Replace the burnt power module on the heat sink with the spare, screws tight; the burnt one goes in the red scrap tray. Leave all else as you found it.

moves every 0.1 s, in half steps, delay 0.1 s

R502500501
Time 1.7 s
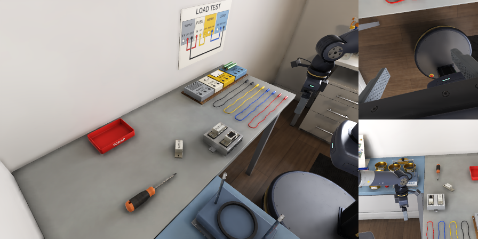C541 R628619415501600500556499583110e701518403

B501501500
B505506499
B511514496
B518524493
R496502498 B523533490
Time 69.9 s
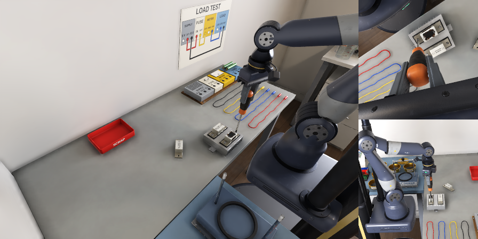C541 R567608402499600500406499467029e638520366

R501500503500612500500
R500498500500614500500
R500498500498614499500
R500500500498614499500
R502500501500614500500
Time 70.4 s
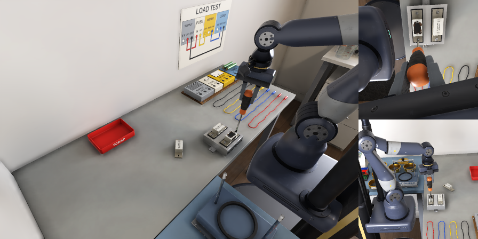C541 R567608402500600501426499567029e638520366

R502500501500614500500
R500500500499614502500
R500500500497614501500
R500498500498612499500
R499498502500614500500
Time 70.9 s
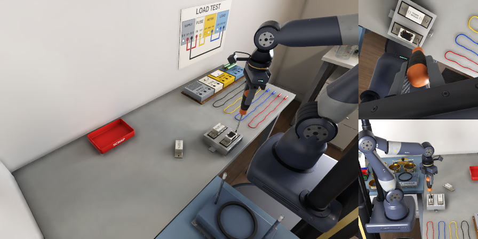C541 R567608401500600500523500597029e638520366

R500500500500614500500
R502500501497614501500
R502500501497612501500
R500500500500612500500
R500500500500614500500
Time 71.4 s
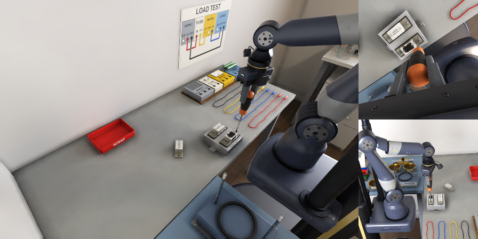C541 R567608401500600500597500526029e637520366

R499498502500614500500
R501498503500614500500
R501500503500606500500
R500508500499568502500
R500512500499518502500
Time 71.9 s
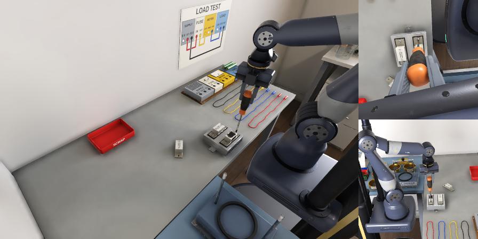C541 R567608402500600500574500433029e637520366

R502508501500456500500
R500504500500410500500
R500504500500388500500
R500504500500384500500
R500504500500382500500
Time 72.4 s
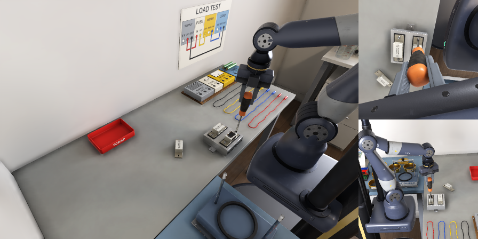C541 R567609402500600500599500488029e637520367

R500504500500386500500
R500504500500386500500
R502504501500382500500
R502504501500384500500
R500504500500382500500
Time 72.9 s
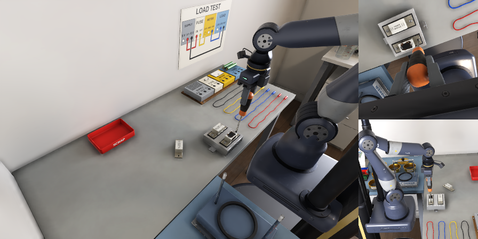C541 R567609402500600500559500581029e637520366

R500504500500382500500
R500504500500384500500
R502504501500386500500
R500504500500384500500
R500504500500382500500
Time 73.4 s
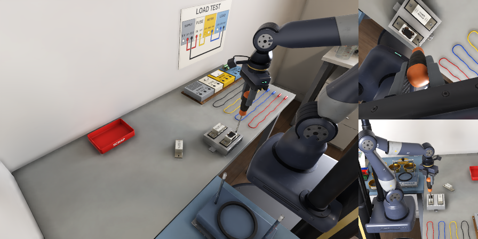C541 R567609402500600501457499590029e637520366

R500504500500382500500
R502504501499382502500
R500504500499386502500
R500504500500384500500
R500504500500384500500
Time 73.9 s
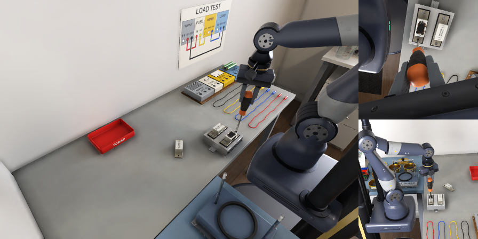C541 R567609402500600501400500506029e637520366

R500504500500384500500
R500504500500392500500
R500504500500432500500
R500504500499474502500
hold
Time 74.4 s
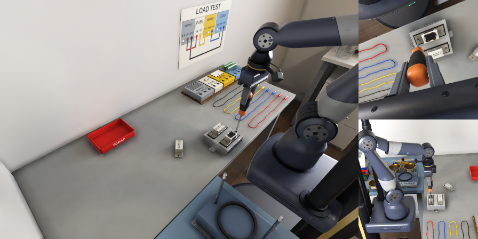C541 R567609402500600500429500430029e637520366

hold
R500496500
R500490500499506502500
R500490500497546501500
R502494501498590499500
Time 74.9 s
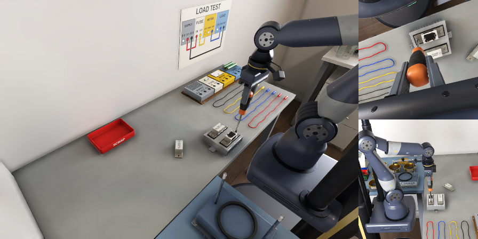C541 R567608402499600500420499440029e638520366

R501498503498610499500
R500500500500614500500
R500500500500614500500
R502500501500612500500
R502498501498614499500
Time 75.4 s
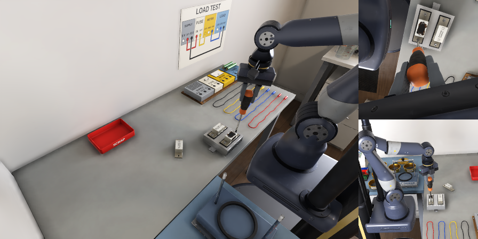C541 R567608402499600501408499539029e638520366

R500498500498616499500
R499500502500612500500
R500500500500614500500
R500500500497616501500
R500500500497614501500
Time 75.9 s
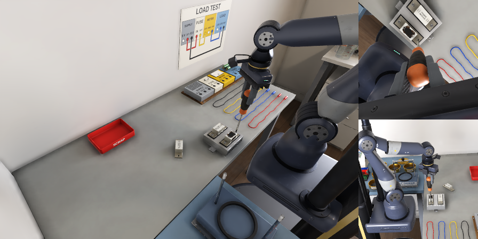C541 R567608402500600500492500600029e638520366

R502500501500612500500
R502498501500612500500
R500498500500614500500
R500500500498616499500
R500500500497614501500
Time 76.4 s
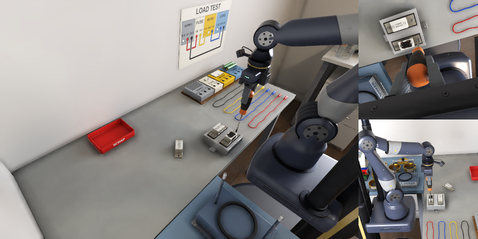C541 R567608401501600500583499556029e637520366

R499500502499614502500
R501500503500616500500
R502500501500614500500
R500498500500612500500
R500500500500606500500
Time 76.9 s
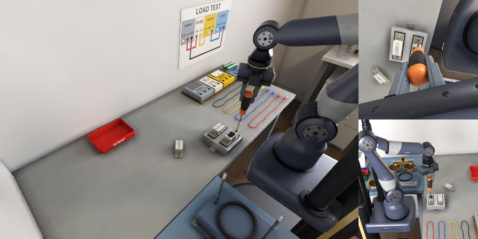C541 R567608402500600500589500454029e638520366

R499506502500566500500
R502512501499516502500
R502510501500458500500
R500502500500410500500
R500502500500388500500
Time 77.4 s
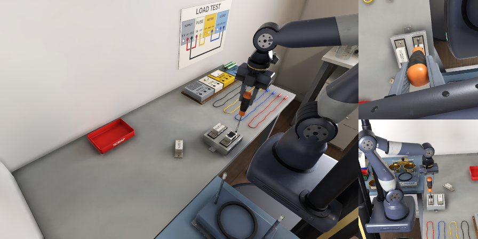C541 R567609402500600500590500457029e637520366

R500504500500384500500
R500502500500384500500
R502502501500386500500
R502502501500384500500
R500504500500384500500
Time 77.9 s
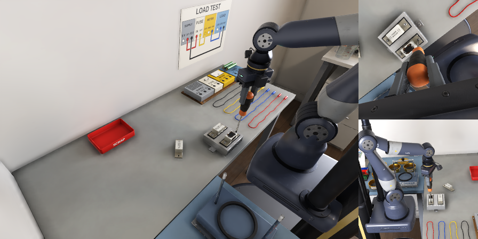C541 R567609402500600500581500558029e637520366

R500502500500384500500
R500502500500382500500
R500502500500384500500
R500504500500384500500
R500502500500382500500
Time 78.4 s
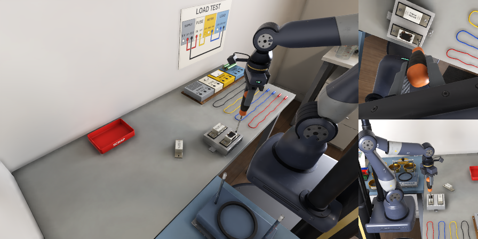C541 R567609402500600501487499599029e637520367

R500502500500384500500
R502504501500384500500
R502504501499384502500
R500502500500384500500
R500502500500386500500
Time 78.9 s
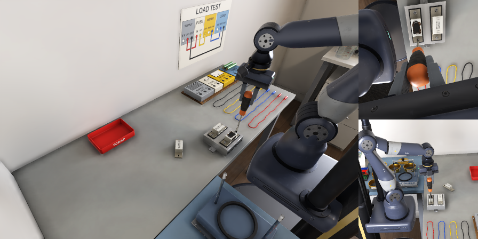C541 R567609402500600501407499536029e638520366

R500504500500384500500
R500504500500384500500
R500504500500384500500
R500502500500392500500
R500504500500432500500
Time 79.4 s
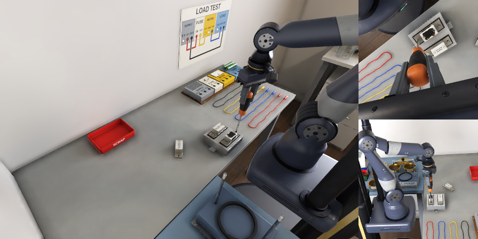C541 R567609402499600501421500438029e638520366

R500504500498472499500
hold
hold
R502496501
R502490501499506502500
R500490500499546502500
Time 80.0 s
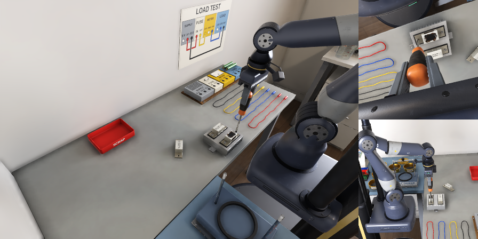C541 R567608402499600500429500430029e638520366

R500494500500590500500
R502498501498610499500
R502500501498614499500
R500500500500614500500
R500498500500612500500
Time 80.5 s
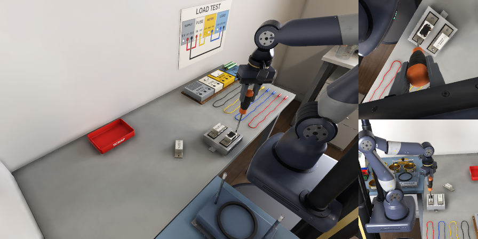C541 R567608402500600500400500510029e638520366

R502498501500612500500
R500500500498612499500
R500500500498614499500
R500500500500616500500
R502500501499616502500
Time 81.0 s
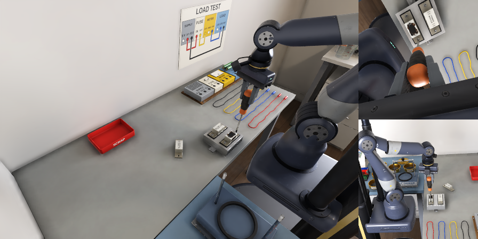C541 R567607402501600501461500592029e638520366

R502500501499612502500
R500498500498612499500
R500498500498612499500
R499500502500616500500
R500500500500616500500
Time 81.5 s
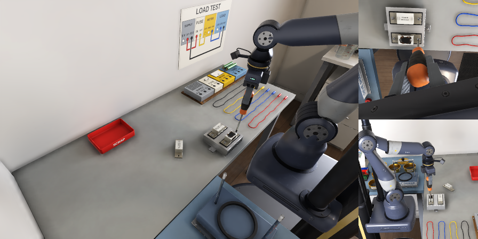C541 R567607402501600500561500579029e638520366

R500500500499614502500
R502498501499614502500
R501498503498614499500
R499500502498616499500
R500500500500614500500
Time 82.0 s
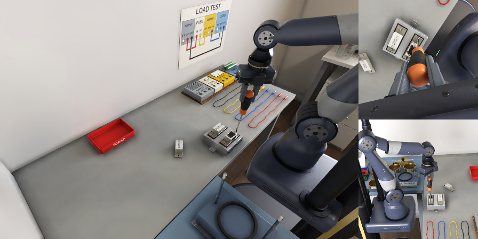C541 R567607402501600499599499484029e637520366

R502500501500606500500
R502506501500564500500
R499512502500518500500
R499510502500456500500
R500504500500410500500
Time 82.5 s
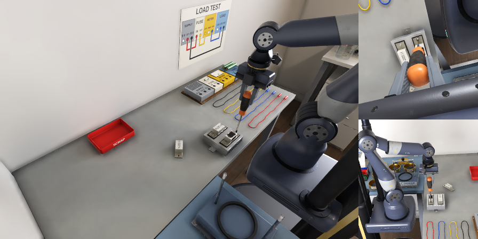C541 R567609402500600500576500435029e637520367

R502502501500390500500
R502502501500384500500
R502502501500384500500
R500502500500384500500
R500502500500384500500
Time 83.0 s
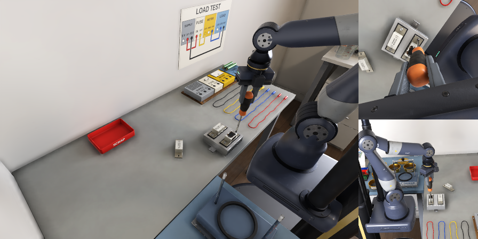C541 R567609402500600500595500530029e637520367

R500502500500384500500
R500502500500382500500
R500502500500384500500
R502502501500386500500
R502502501500386500500
